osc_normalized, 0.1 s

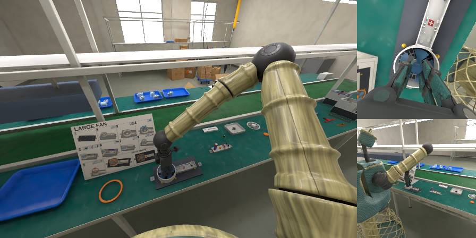R 514 -16 49, 0 0 -100, -99 -16 0, 23. Head -10 36. Camera 136 -16 658, 80 -15 -58, -18 -98 0

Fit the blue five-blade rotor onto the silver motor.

[0.001, 0.006, -0.020, 0.000, 0.000, 0.000, 0.76, 0.000, 0.000]
